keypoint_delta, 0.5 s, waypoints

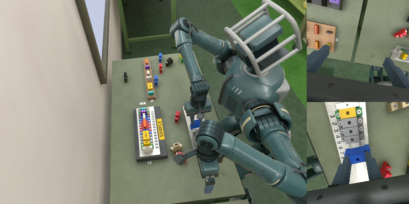R 139 933 738, 0 100 0, -98 0 -20, 29. L 109 749 382, 0 100 1, -8 -1 100, 110. Base. Camera 1028, -5 73 68, 100 7 0

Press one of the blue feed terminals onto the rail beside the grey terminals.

R508522495491500496509501507 L500500500 B500500500
